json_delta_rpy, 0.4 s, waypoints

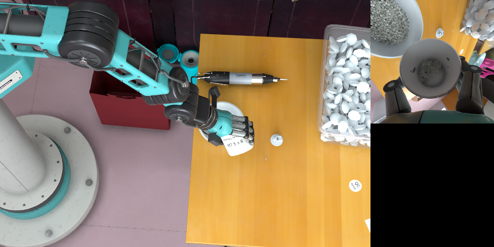R 527 459 112, 43 39 -81, 50 65 58, 62, tips 0 -40 122, 19 33 123, 0 36 123, -19 35 123. Camera 885 34 1534, -31 23 -92, 65 76 -3

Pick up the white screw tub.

{"arm": {"position": {"x": -6.8, "y": 22.0, "z": -4.5}, "rotation": {"roll": -4.7, "pitch": -15.8, "yaw": 17.6}, "grip": 0.44, "thumb": {"thumb_x": 0.0, "thumb_y": 18.1, "thumb_z": -2.0}, "index": {"index_x": 0.0, "index_y": -10.6, "index_z": -1.6}, "middle": {"middle_x": 0.0, "middle_y": -11.8, "middle_z": -1.0}, "ring": {"ring_x": 0.0, "ring_y": -11.6, "ring_z": -1.1}}}
